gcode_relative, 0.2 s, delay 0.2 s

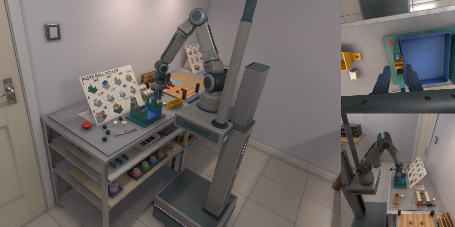R 399 77 132, 1 0 -100, 6 100 0, 29. Base. Camera -427 1211 804, 47 -74 -48, -80 -58 12

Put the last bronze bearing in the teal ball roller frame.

G91 G1 X43.6 Y-28.9 Z-3.4 A1.2 B-1.2 C-17.3 S34.8
